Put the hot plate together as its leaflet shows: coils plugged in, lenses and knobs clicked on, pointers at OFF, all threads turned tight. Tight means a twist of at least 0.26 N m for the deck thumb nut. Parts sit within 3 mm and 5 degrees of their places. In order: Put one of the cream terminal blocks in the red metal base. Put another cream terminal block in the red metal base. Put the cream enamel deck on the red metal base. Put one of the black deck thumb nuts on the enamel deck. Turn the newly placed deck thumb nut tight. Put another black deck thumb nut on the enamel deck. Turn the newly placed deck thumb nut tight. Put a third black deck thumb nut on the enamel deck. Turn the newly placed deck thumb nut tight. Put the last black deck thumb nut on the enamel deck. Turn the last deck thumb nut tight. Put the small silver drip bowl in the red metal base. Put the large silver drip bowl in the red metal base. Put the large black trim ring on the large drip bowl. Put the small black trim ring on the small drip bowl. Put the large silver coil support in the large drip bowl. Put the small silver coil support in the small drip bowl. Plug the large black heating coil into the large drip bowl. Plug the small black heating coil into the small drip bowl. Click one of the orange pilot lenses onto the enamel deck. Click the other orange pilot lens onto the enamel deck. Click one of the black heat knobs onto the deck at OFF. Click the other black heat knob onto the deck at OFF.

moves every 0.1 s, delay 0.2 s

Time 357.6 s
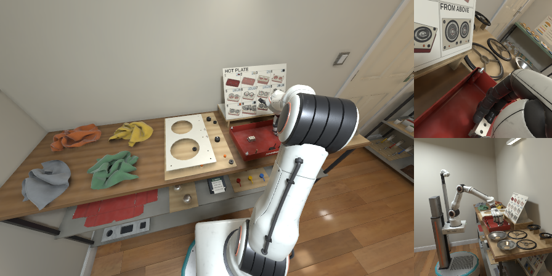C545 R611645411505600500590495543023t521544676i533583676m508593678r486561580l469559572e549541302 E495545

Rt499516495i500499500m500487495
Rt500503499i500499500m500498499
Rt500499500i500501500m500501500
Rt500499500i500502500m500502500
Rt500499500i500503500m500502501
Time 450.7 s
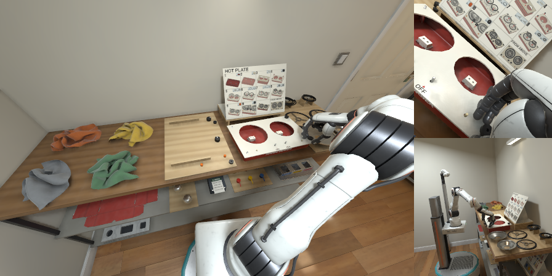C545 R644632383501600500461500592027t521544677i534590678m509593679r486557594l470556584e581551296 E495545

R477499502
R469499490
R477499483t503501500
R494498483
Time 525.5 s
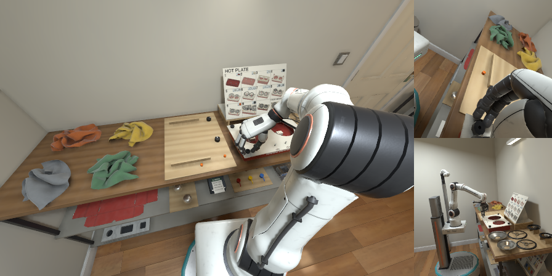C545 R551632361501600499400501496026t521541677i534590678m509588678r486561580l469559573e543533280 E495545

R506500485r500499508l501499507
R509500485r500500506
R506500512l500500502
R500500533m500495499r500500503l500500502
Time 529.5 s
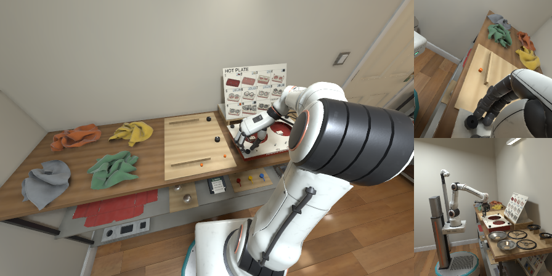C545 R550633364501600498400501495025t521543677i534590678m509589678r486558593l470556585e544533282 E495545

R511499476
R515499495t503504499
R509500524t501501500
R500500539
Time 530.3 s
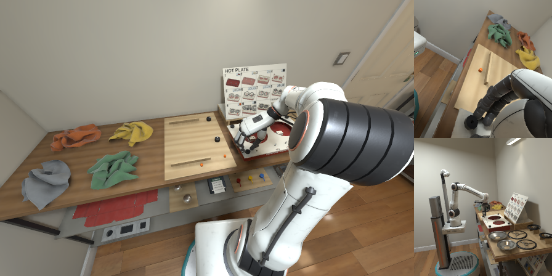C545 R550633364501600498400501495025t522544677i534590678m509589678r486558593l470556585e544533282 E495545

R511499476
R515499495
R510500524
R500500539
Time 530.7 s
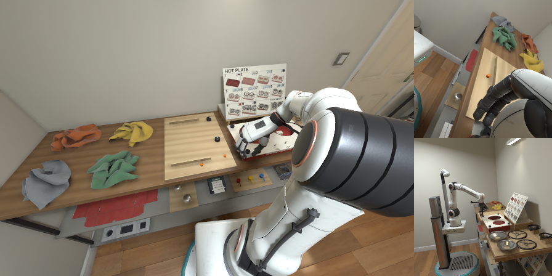C545 R553632356501600500400501496026t522543677i534589678m509592678r486558593l470556585e542532276 E495545

R491501524
R487500499
R491499477
R498499469
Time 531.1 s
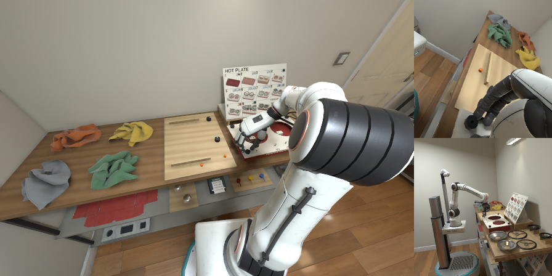C545 R550632364501600498400501495025t522543677i534590678m509589678r486558593l470556585e544533282 E495545

R500499479t503503499
Rt502504499
R501500500
hold
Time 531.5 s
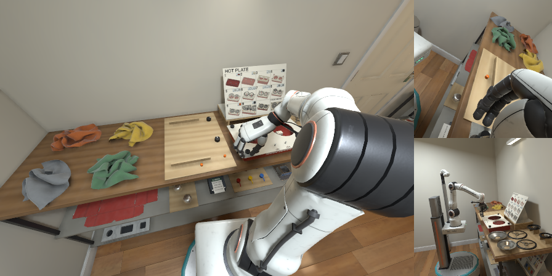C545 R549632357501600500400501496025t521543677i534589678m509589678r486558593l470556585e541532275 E495545

hold
R509499497
R516499498
R512499518
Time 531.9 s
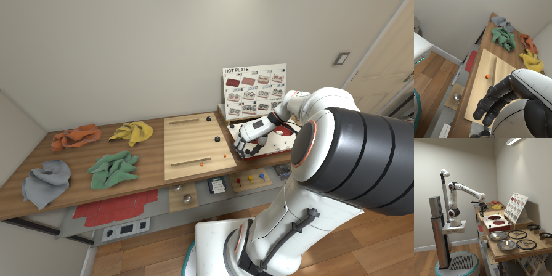C545 R551632356502600499400502495024t522544676i534589678m509589678r486558593l470556585e542532275 E495545

R502500538
R492501529
R486501505
R489499480i499497499
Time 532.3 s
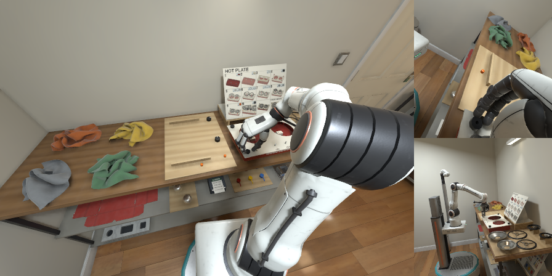C545 R552632365501600498400501495026t522544676i534592678m509590678r486558593l470556585e545534284 E495545

R498499468
R509499473t502501500
R514499488t503504499
R510500518t501501500i501501501
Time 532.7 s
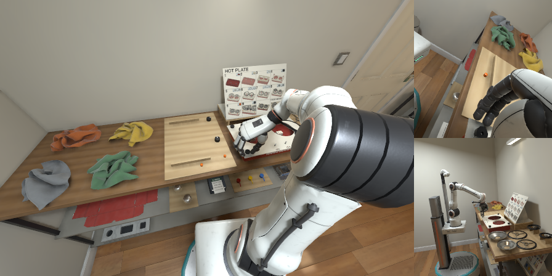C545 R551632356502600500400502495025t521543677i533589677m509589678r486558593l470556585e542532276 E495545

R502500539
R493501529t499500500
R486500504i499495499
R489499479i499496499
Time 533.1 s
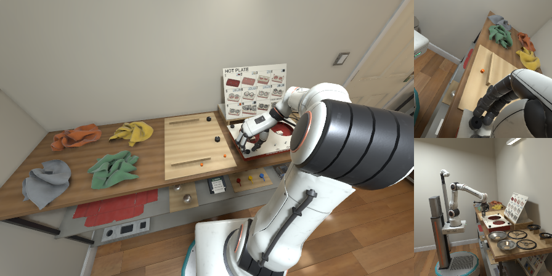C545 R552632365501600498400501495026t522544677i535592679m509590678r486558593l470556585e545534284 E495545

R498499468i499499499
R509499473t503501500
R515499489t504504500i500501500
R511500518t501501500
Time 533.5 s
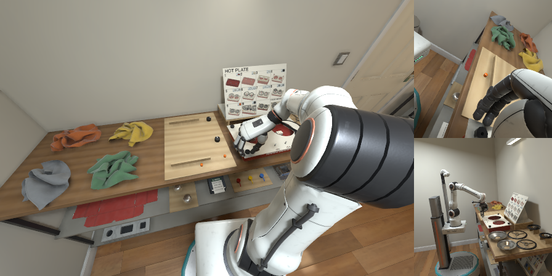C545 R550632357502600500400502495026t520542677i533589678m509589678r486558593l470556585e542532277 E495545

R502501539
R492501528
R486500503i499495499
R490499479
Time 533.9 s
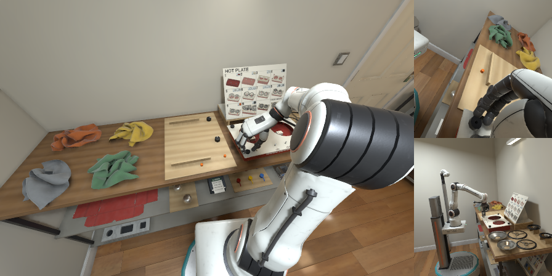C545 R552632365501600498400501495026t521543677i534592678m509590678r486558593l470556585e545534284 E495545

R499499468
R509499473
R514499489t503504499
R511500518t501501500
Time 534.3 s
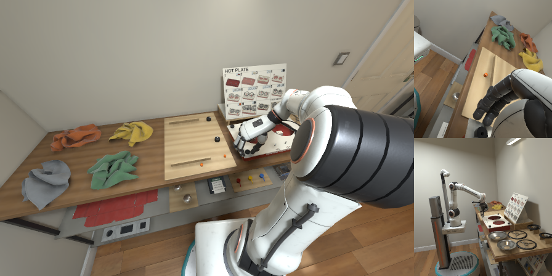C545 R551632356502600500400502495025t521542677i534589678m509589678r486558593l470556585e541532276 E495545

R502500539
R493501529
R487500503
R490499479
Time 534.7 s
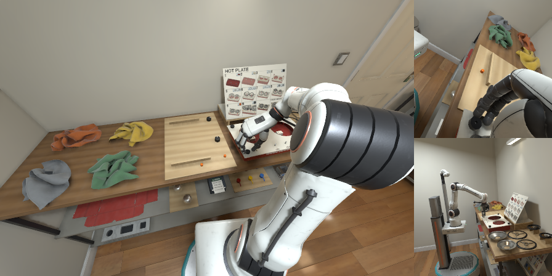C545 R552632366501600498400501495026t522543677i534592678m509590678r486558593l470556585e545534284 E495545

R498499468
R509499473
R515499489
R511500518
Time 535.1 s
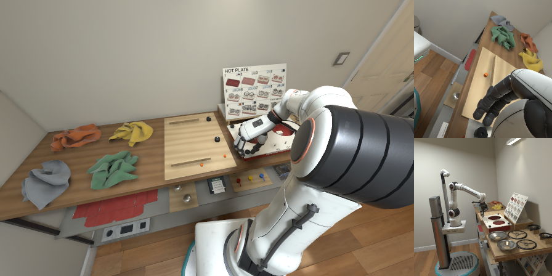C545 R551632356502600500400502495025t521543677i534589678m509589678r486558593l470556585e541532275 E495545

R502500539
R493501529
R486500505
R489499479
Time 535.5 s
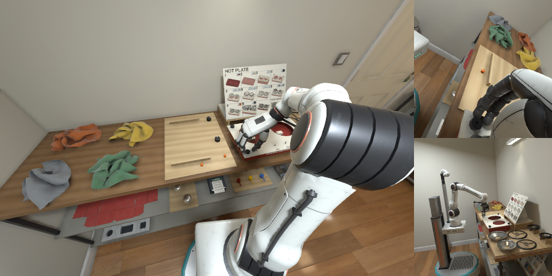C545 R552632366501600498400501495026t522543677i534592678m509590678r486558593l470556585e545534284 E495545

R498499468
R509499474
R515499489t504505499
R512499518t501501499
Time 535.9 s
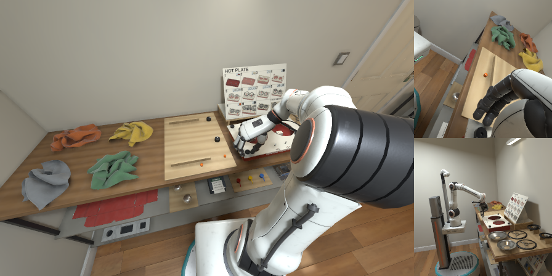C545 R551632356502600500400502495026t521542677i534589678m509589678r486558593l470556585e541532276 E495545

R502500538m500499500
R493501528t499499500m500494498
R487501505
R490499480m500499500
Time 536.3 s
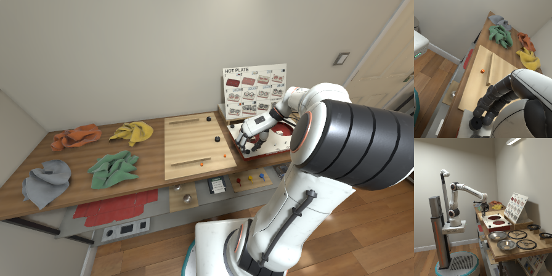C545 R552632365501600499400501495027t522544676i535593679m509590678r486558593l470556585e545533282 E495545

R498499468m500501500
R509499473
R515499489t504504500
R511499518t501501500
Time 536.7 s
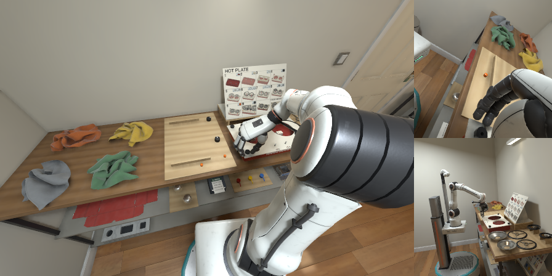C545 R551632356502600500400502495026t521542676i534589678m509590678r486558593l470556585e541532276 E495545

R502500539
R492501530m499493499
R486500505
R490499480m500499500
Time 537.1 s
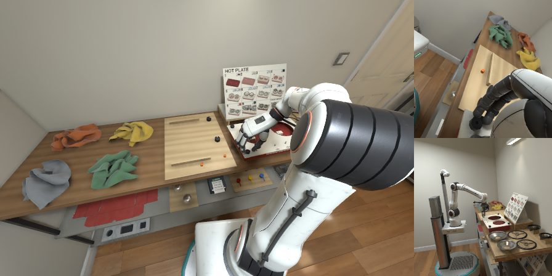C545 R552632365501600498400501495026t522543676i534591678m509590678r486558593l470556585e545534284 E495545

R499499468m500501500
R509499473
R515499489t503504500
R511500518t501501500
